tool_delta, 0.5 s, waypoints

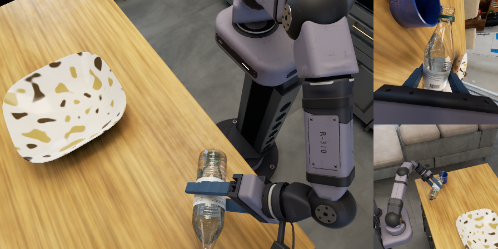R -13 627 152, -78 59 21, -55 -80 24, 69. Camera 706, -7 88 48, 100 8 0

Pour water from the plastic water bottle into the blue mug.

R497515490497491487490
